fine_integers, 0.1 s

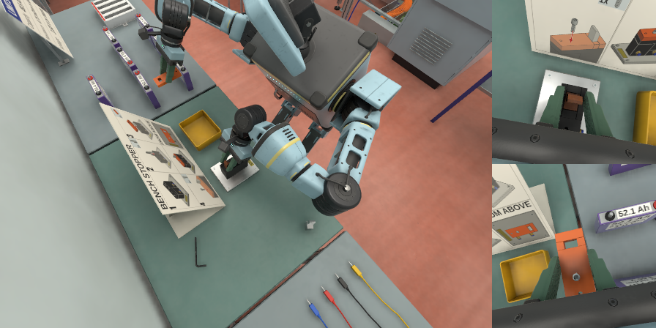R 449 -330 194, 46 -7 -88, -16 -99 0, 39. L 499 50 92, 48 -7 -87, -13 -99 1, 28. Base. Camera 671 345 810, -28 -31 -91, -73 68 -1
44941,-32952,19363,30030,-2410,7468,3890,49920,4979,9193,29994,-1913,7741,2841,0,0,0

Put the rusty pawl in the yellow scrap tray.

44913,-32928,19377,30032,-2411,7466,0,49937,4986,9192,29994,-1910,7738,41,-3,23,0
